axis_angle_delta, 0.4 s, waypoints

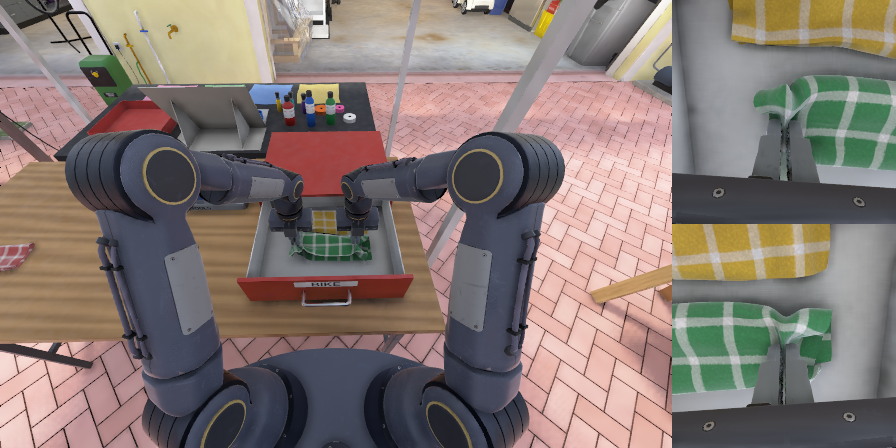R 474 -59 80, 0 -2 -100, 2 -100 2, 2. L 472 121 80, 0 2 -100, 2 -100 -2, 5. Base. Head 0 52. Camera 49 0 693, 62 0 -78, 0 -100 0

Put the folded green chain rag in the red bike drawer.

right position: 0.6 0.0 -1.6; rotation: 1.00 0.05 0.01 1.2; gripper: 0.5
left position: 0.4 0.2 -1.8; rotation: -0.99 0.14 -0.02 1.2; gripper: 0.0
base: 0.0 0.0 0.0
